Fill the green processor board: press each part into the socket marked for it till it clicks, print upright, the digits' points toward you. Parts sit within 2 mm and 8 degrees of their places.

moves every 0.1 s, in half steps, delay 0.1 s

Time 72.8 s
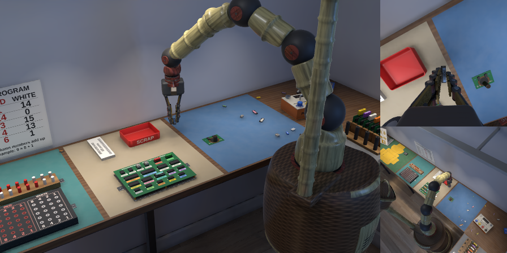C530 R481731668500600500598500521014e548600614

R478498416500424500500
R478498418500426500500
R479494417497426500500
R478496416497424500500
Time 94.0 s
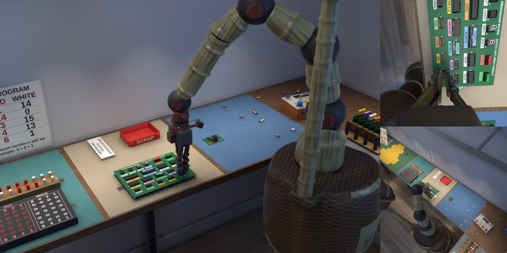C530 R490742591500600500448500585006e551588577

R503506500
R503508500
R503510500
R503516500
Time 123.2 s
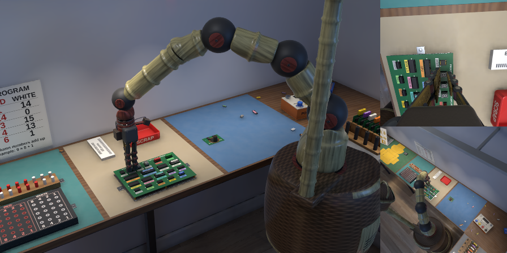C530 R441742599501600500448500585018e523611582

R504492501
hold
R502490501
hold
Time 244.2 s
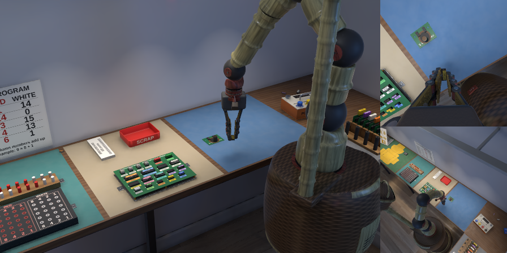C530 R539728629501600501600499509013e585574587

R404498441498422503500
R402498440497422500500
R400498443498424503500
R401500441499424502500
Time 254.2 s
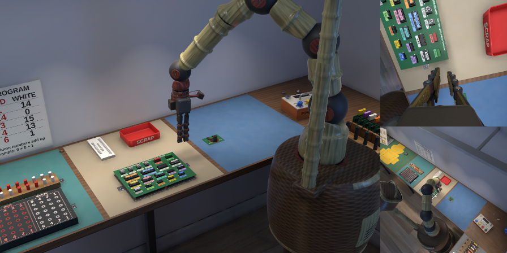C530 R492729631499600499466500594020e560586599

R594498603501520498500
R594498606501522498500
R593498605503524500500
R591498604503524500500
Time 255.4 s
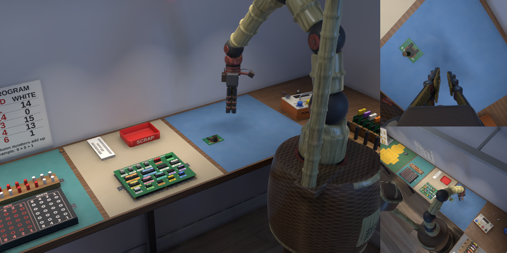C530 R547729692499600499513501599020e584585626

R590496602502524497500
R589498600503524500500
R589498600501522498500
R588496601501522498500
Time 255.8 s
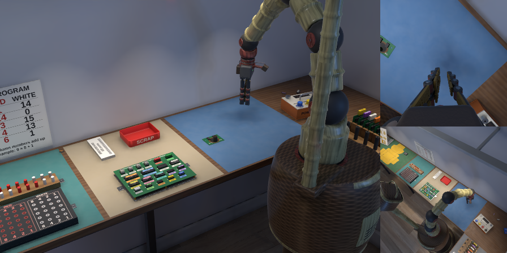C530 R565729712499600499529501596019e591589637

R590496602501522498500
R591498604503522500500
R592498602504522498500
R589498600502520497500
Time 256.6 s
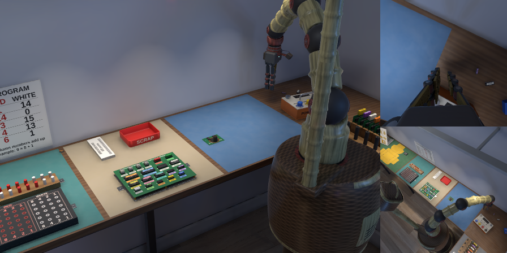C530 R602729753500600499555501583019e607606661

R586510594503516500500
R576520584502514497500
R557534563502510497500
R539542544
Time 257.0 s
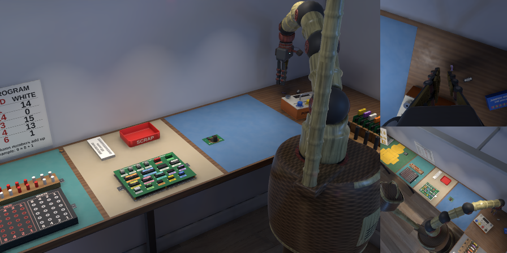C530 R619732772500600499564501577020e616621673

R521544522503502500500
R508538509
R498524499
R498510496
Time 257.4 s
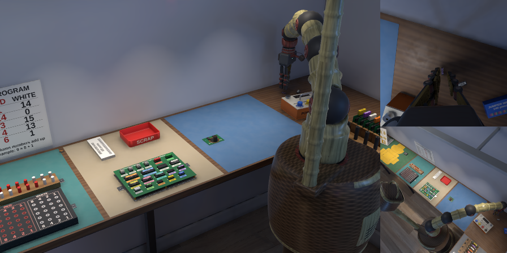C530 R623741777500600500565500576019e619632678

R499502494
hold
hold
hold
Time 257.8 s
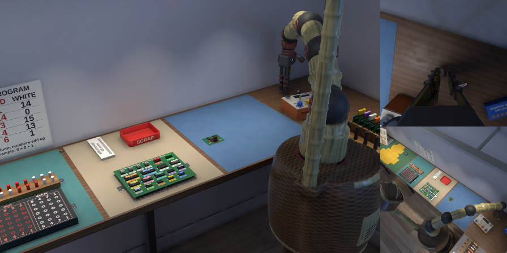C530 R623742776500600500565500576020e619633678

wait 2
R497494495
hold
R497496495
hold
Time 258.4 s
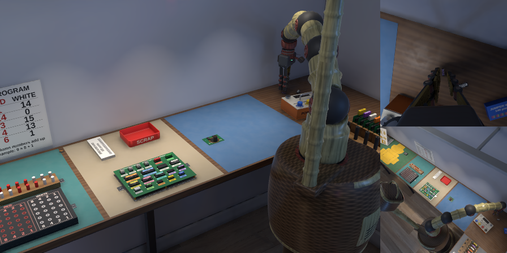C530 R622742776500600500565500576020e618632678

hold
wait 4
R502504494
R501514493500498500500
R501522493
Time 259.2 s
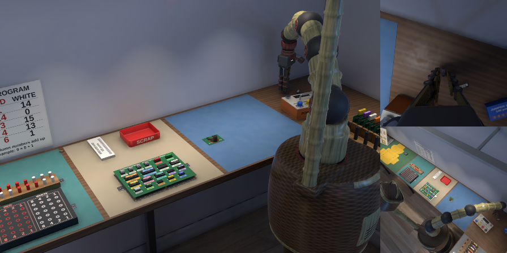C530 R622743776500600500565500576020e618632678

R501518496
R501512496
R500504497
R500500497
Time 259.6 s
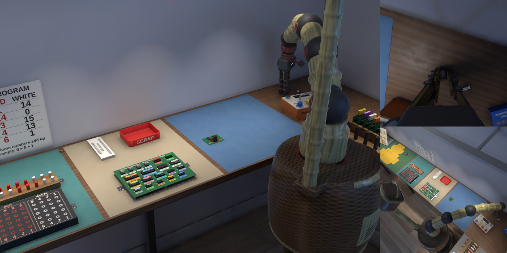C530 R622748775500600500564500577019e619635679

hold
hold
R500494497500500500480
hold
hold
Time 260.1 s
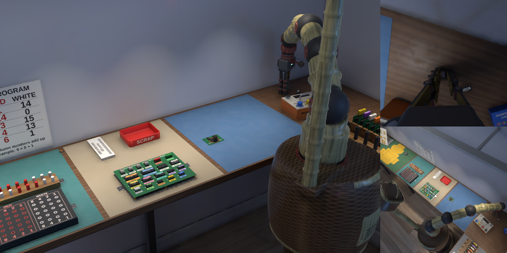C530 R622748776500600500564500577019e618635679

hold
hold
hold
hold
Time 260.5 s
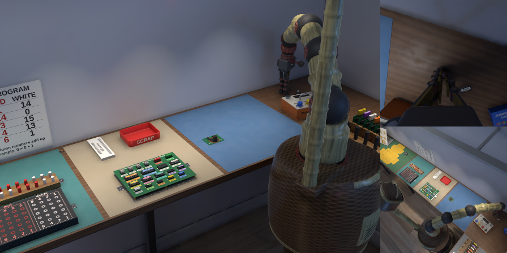C530 R622748776500600500564500577006e618635679

hold
hold
hold
hold
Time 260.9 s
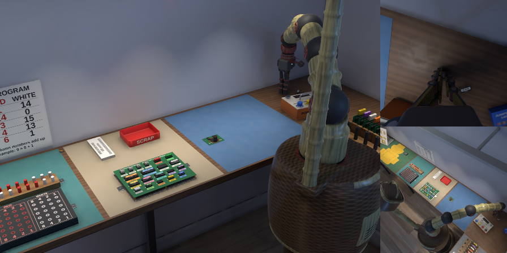C530 R622748776500600500564500577005e618635679

hold
R501496496500500500510
R501496496500500500506
hold
R500496497
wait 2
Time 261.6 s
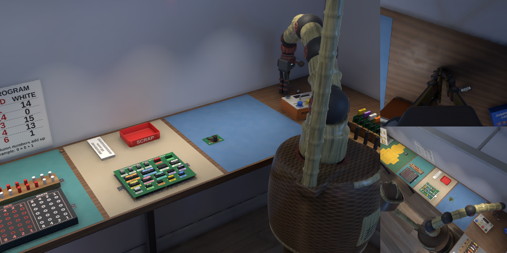C530 R622748775500600499564500577010e618635679

hold
R500496497503500500500
R501496496503500500488
R501496496
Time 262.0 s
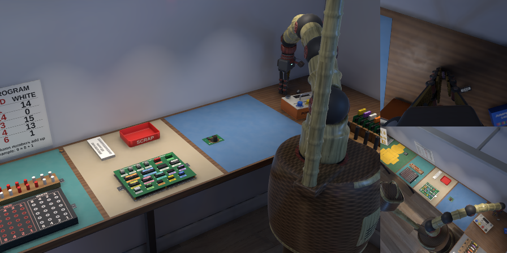C530 R622748776500600500564500577011e618635679

hold
R500498497
hold
hold
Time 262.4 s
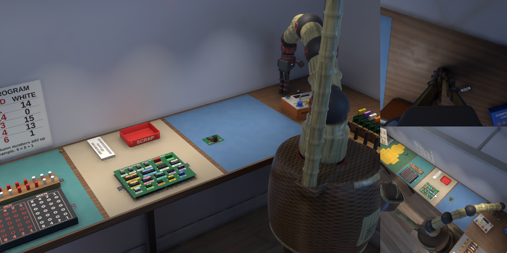C530 R622748776500600501564499577006e618635679

hold
hold
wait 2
R499466494500502500500
R496434492500504500500
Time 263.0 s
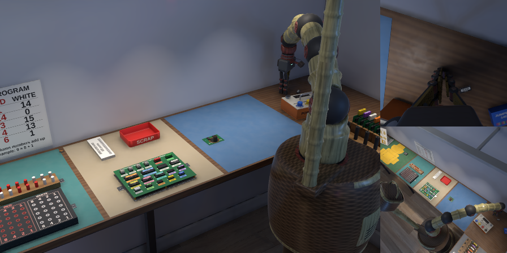C530 R622748776500600501564499577006e618635679

R485400478502510501500
R471394456499516502500
R451400433500522500500
R435418415498524499500
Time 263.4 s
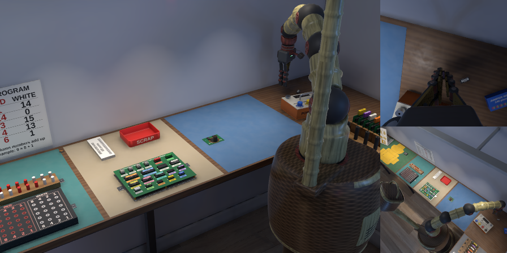C530 R619732772500600501569499573006e617622673

R422442399497526500500
R418460394497526500500
R420476392497528500500
R421484394497528500500
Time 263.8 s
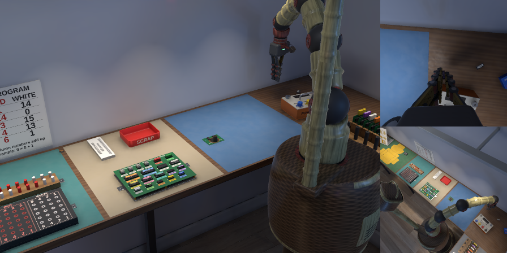C530 R605720754500600502580499560006e610602659

R423492395496530502500
R421496394499530502500
R420498392499532502500
R417496390499534502500
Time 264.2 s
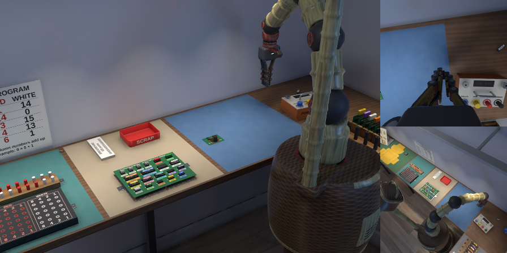C530 R589718733500600501591499542006e603591645

R418496391497534500500
R418498394497534500500
R420498395499534502500
R420498395499534502500
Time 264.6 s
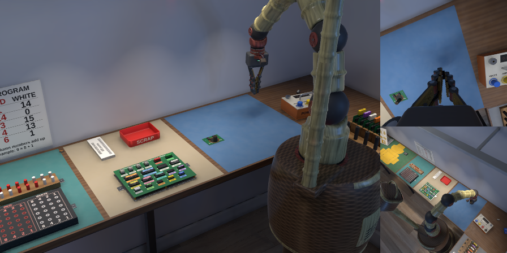C530 R572718712501600501598499520006e597584632

R420496392499534502500
R418496391499536502500
R418498391499536502500
R418498394499536502500
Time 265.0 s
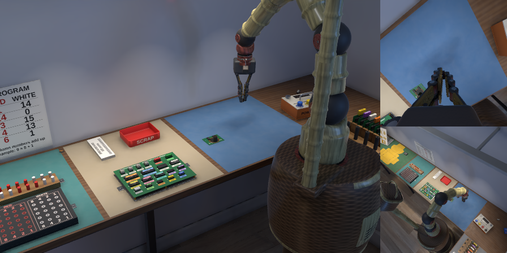C530 R556718692501600502600499496006e592579620

R420498398499534502500
R422498396496534502500
R420498395498534503500
R418498391499536502500
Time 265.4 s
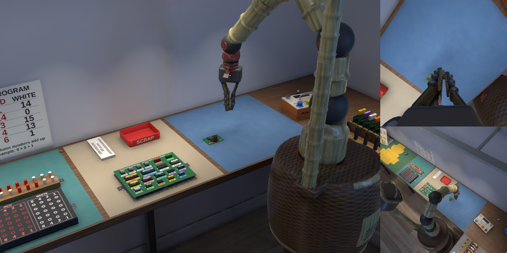C530 R540718671501600502596499472006e587577610

R418498391499534502500
R420498395496532502500
R420498398498532503500
R422498399499532502500
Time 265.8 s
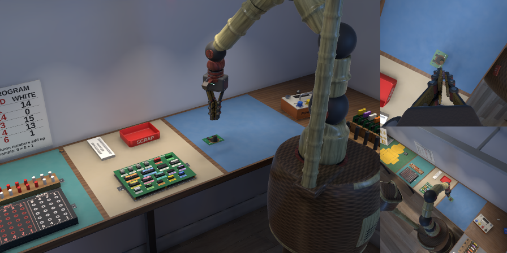C530 R523718650501600501587500451006e582576602

R420498395499530502500
R418498394498530503500
R418500394498528503500
R420502395497528500500
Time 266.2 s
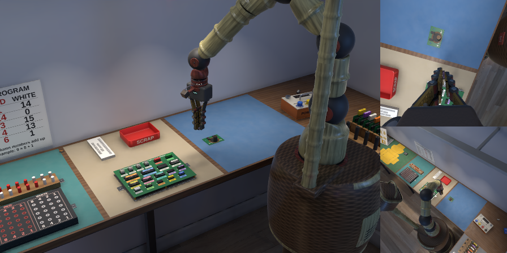C530 R507718629501600502575500433006e575577595

R420512395497526500500
R420522398499524502500
R428538407498522503500
R440548418498518503500
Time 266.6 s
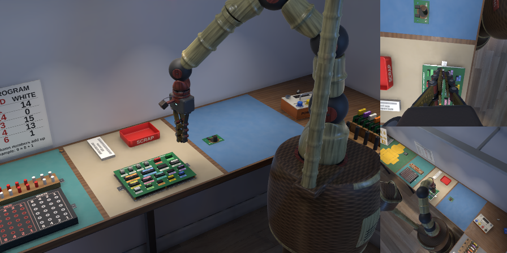C530 R490721609502600501561500421005e564581588

R458560443498514503500
R473562463499510502500
R488556483
R495544493
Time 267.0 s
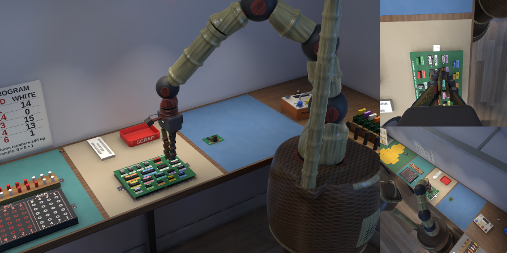C530 R481732596501600501553500415005e553588585

R500528500
R503514500
hold
hold
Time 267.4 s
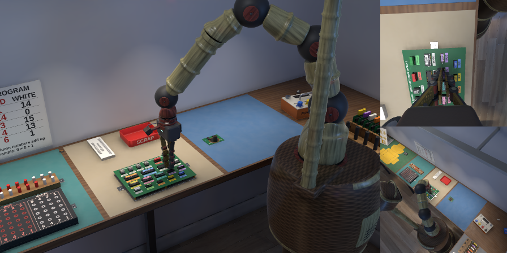C530 R480739595501600500552500415005e549592585

hold
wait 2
R503496502
R505498504
R505498504
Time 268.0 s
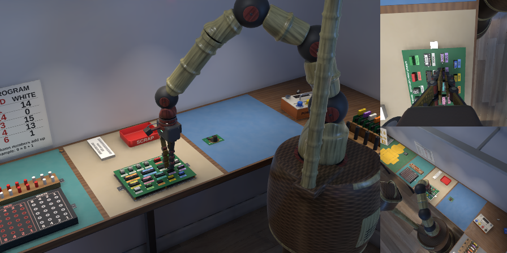C530 R480739595501600500552500415005e549592585

hold
hold
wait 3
R504502501
R504506501502500501500
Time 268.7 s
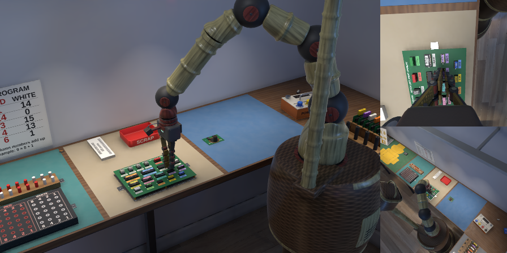C530 R480740596501600500552500415005e549592585

R504510501
R503508500
R503506500
R502506501
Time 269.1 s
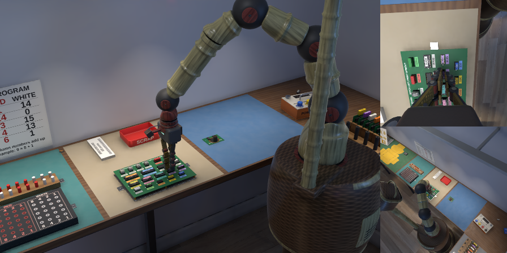C530 R480742596501600501552500415005e548593585

R503508500
R503510500
R503516500
R503522500
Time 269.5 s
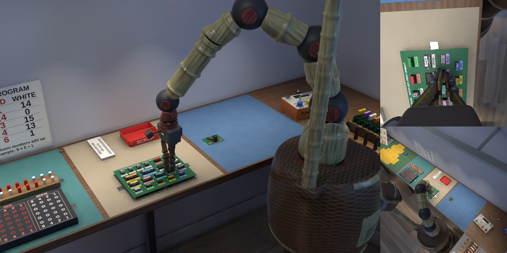C530 R480743596500600501552501415005e547594585

R504526501
R504530501
R504522501
R504512501
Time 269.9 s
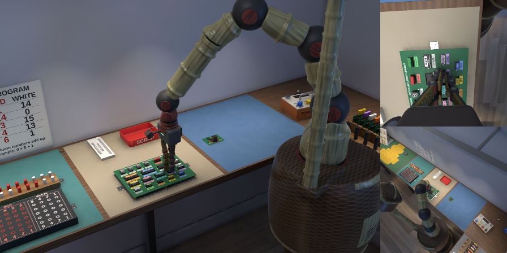C530 R480743596500600501552501415006e546594585

R504502501
R504496501
R504494501
R504492501
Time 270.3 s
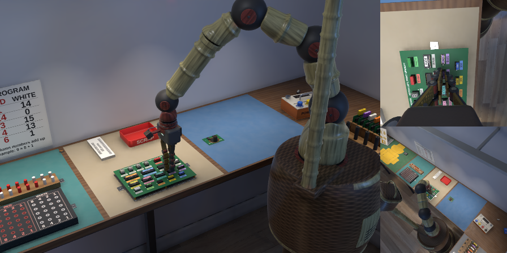C530 R480743596501600501552500415006e547594585

hold
hold
R503494500
R503496500500500500510
hold
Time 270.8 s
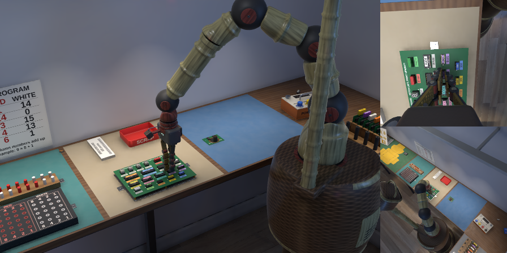C530 R480743596500600501552500415006e548594585

hold
hold
hold
hold
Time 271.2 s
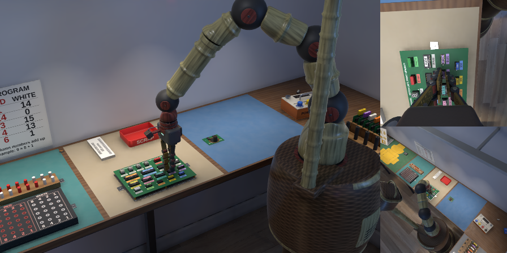C530 R480743596501600501552500415012e548594585

R503492500
R506464502
R509430507500498500511
R527404530500496500500
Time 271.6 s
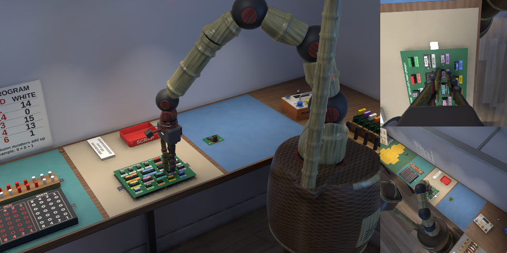C530 R480741596501600501552500415016e549592585

R550400553500494500500
R568418578500494500500
R581442591500494500500
R590466602498492499500
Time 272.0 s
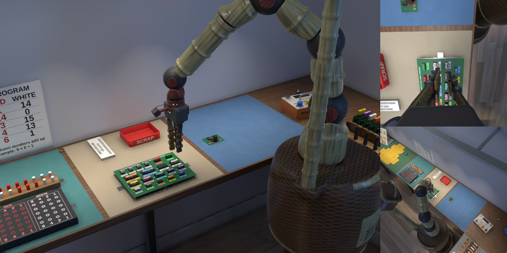C530 R488723605500600501555501417020e563581587

R593478605501492498500
R594490606501492498500
R596496605501490498500
R596498607501490498500
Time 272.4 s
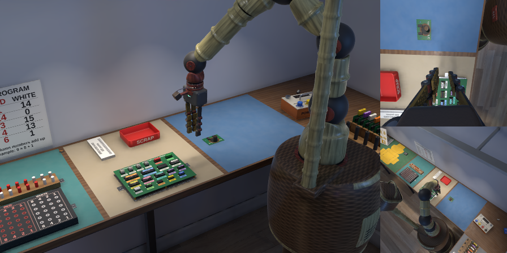C530 R506718625499600500559501420027e576576593

R597498609502490497500
R597498609502490497500
R596498607501490498500
R596498607501488498500
